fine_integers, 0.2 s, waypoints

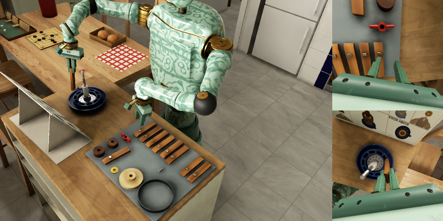R 489 -319 195, 15 2 -99, 57 -82 7, 11. L 393 83 69, 7 -12 -99, -25 -96 10, 37. Base. Camera 1035 870 1033, -54 -52 -66, -71 70 4
48944,-31851,19457,29660,9287,2372,1086,39331,8284,6919,30087,-3730,1326,3678,0,0,0

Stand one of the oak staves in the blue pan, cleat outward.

48520,-33145,19313,30427,7092,1356,0,38724,9114,6184,30771,-2049,740,3679,3,-15,0
